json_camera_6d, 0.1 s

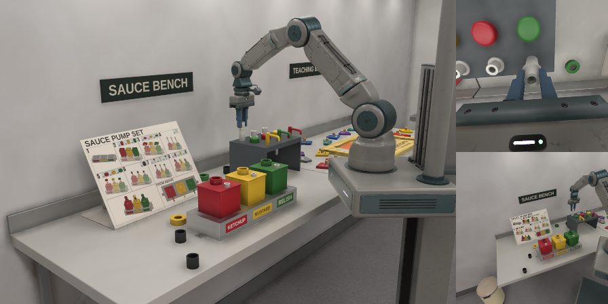R 59 -117 1820, 1 97 25, -66 19 -73, 23. Base. Camera 564, -1 -97 -25
{"arm": {"position": [0.059, -0.117, 1.820], "rotation": [0.751, 0.157, -0.642, -0.661, 0.195, -0.725], "gripper": 0.023}, "base": [0.000, 0.000, 0.000]}

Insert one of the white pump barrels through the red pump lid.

{"arm": {"position": [0.059, -0.167, 1.807], "rotation": [0.751, 0.156, -0.642, -0.660, 0.196, -0.725], "gripper": 0.017}, "base": [0.000, 0.000, 0.000]}
